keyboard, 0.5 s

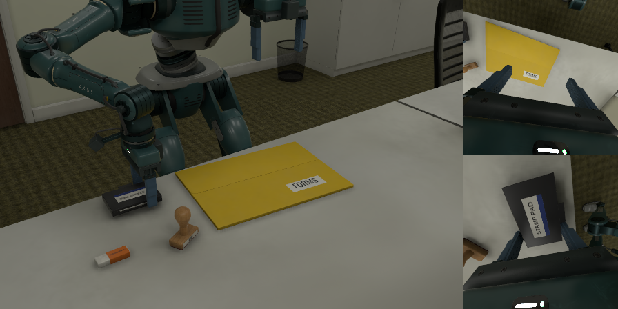R -192 561 845, 0 100 0, -50 0 86, 75. L 104 305 1035, 0 100 0, 84 0 55, 110. Camera 584, 0 49 87, 100 0 0

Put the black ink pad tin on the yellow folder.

R> d76 r20 w26 q4 x10
